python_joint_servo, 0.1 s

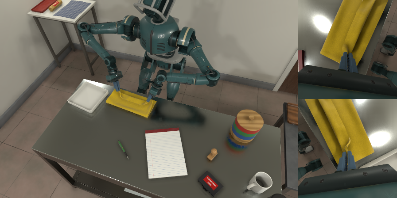R joints 106 52 -121 125 -109 46 0, 431 -141 48, 34 32 -89, 93 -23 27, 4. L joints 74 49 -83 123 -115 68 -5, 432 100 50, 32 -32 -89, -94 -20 -27, 4. Torso joints 294. Base. Camera 1219 524 1162, -55 -30 -78, -42 91 -5
right.servo_j([1.859, 0.916, -2.111, 2.184, -1.899, 0.808, 0.004])
right.gripper.move(0.004)
left.servo_j([1.299, 0.847, -1.453, 2.148, -2.009, 1.190, -0.082])
left.gripper.move(0.004)
torso.move(0.294)
base.move(0.000, 0.000, 0.000)

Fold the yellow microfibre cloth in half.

right.servo_j([1.831, 0.912, -2.138, 2.206, -1.991, 0.807, 0.029])
right.gripper.move(0.000)
left.servo_j([1.275, 0.852, -1.486, 2.170, -2.072, 1.183, -0.094])
left.gripper.move(0.000)
